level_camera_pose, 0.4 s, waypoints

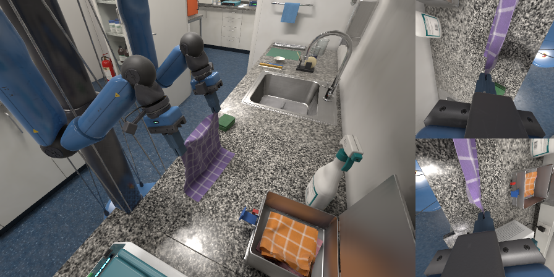R -76 381 383, 35 92 -18, 82 -40 -41, 3. L 32 381 597, 36 91 -18, -82 40 41, 2. Base. Camera 580, 0 66 75, 100 -1 0
R481595346535592482582460459003 L508595399536591482418540541002 B500500500

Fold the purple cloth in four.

R467611353517598491588481456004 L494611407517598491412519544000
